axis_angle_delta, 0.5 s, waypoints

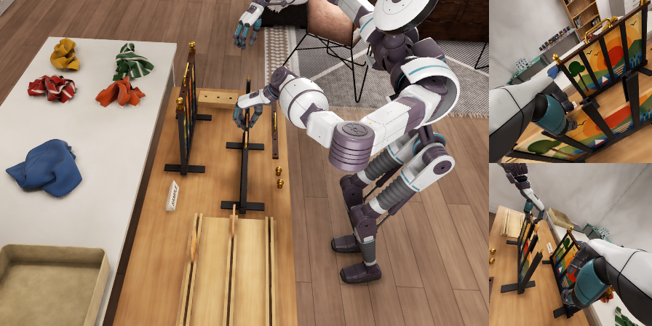R 619 -381 436, 12 11 -99, 73 67 17, 41, tips 21 27 153, 30 88 155, 6 88 154. L 663 49 329, 5 -2 -100, -98 17 -5, 5, tips 22 -45 154, 30 -70 155, 6 -70 155. Base. Camera 884 1495 1453, -11 -73 -67, -99 11 4

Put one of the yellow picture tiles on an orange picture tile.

right position: 0.0 0.0 0.0; gripper: 4.1; thumb: 0.0 0.0 0.0; index: 0.0 0.0 0.0; middle: 0.0 0.0 0.1
left position: 0.0 0.0 -0.1; gripper: 1.7; thumb: 0.0 0.6 0.0; index: 0.0 -0.6 0.0; middle: 0.0 -0.6 0.0
base: 0.0 0.0 0.0
